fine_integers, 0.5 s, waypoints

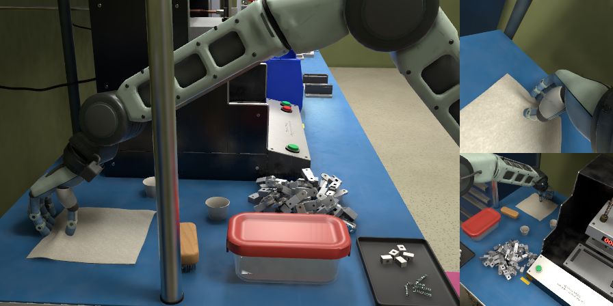R 1045 -51 13, 1 0 -100, 100 0 1, 24, tips 13 17 105, 18 53 106, 3 55 105, -10 54 102, -23 57 92. Camera 721 669 434, 5 -93 -37, -100 -6 0
104483,-5108,1282,22128,22225,184,2440,1313,1688,10477,1763,5319,10562,346,5457,10518,-1044,5394,10242,-2336,5683,9198

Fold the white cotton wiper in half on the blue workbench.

104512,-5109,925,22282,22063,193,1323,1210,1778,10471,1765,4107,10491,348,4505,10527,-1048,4218,10254,-2355,4537,9203
